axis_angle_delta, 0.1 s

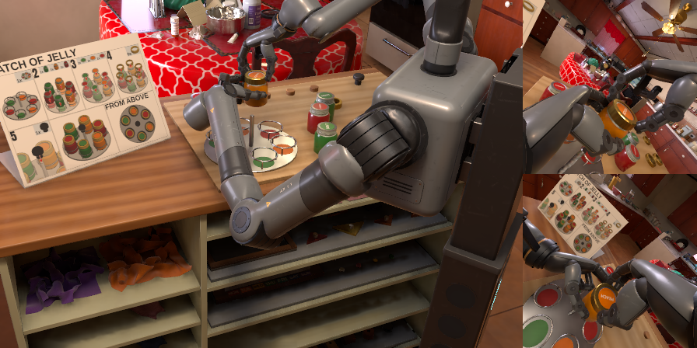R 537 -152 226, -1 -1 -100, 100 -3 -1, 50, tips 16 16 124, 27 83 125, 6 82 124, -14 42 57. L 541 -147 181, -50 -84 -20, -86 51 0, 55, tips 17 -13 124, 27 -84 125, 6 -84 125, -13 -42 57. Base. Camera -217 1118 870, 42 -73 -54, -85 -52 4

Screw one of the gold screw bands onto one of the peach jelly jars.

right position: 0.2 0.2 0.3; rotation: 0.00 -0.02 -1.00 24.5; gripper: 3.5; thumb: 0.4 2.9 -0.7; index: -0.1 -1.6 -0.2; middle: 0.0 -1.4 -0.3; ring: 0.0 -0.1 0.1
left position: 0.0 0.0 0.0; rotation: 0.71 0.22 0.67 0.1; gripper: 4.0; thumb: 0.2 -2.8 -0.5; index: -0.1 1.4 -0.1; middle: 0.0 1.7 -0.3; ring: 0.0 0.0 0.0
base: 0.0 0.0 0.0
